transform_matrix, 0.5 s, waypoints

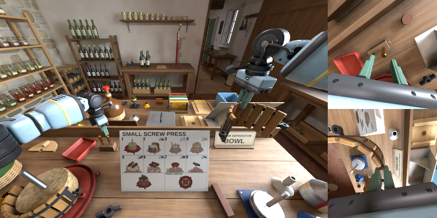R 537 -308 406, 1 -1 -100, 99 11 1, 9. L 622 345 167, 0 0 -100, -71 -70 0, 40. Base. Camera 169 0 635, 82 0 -57, 0 -100 0
right matrix: -0.111 0.994 0.007 0.537 0.994 0.111 -0.012 -0.308 -0.013 0.006 -1.000 0.406; gripper: 0.009
left matrix: 0.703 -0.711 0.000 0.622 -0.711 -0.703 0.005 0.345 -0.004 -0.003 -1.000 0.167; gripper: 0.040
base: 0.000 0.000 0.000

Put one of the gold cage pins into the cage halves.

right matrix: -0.014 1.000 0.010 0.502 1.000 0.014 -0.009 -0.108 -0.009 0.009 -1.000 0.424; gripper: 0.000
left matrix: 0.703 -0.711 0.001 0.622 -0.711 -0.703 0.004 0.346 -0.003 -0.004 -1.000 0.168
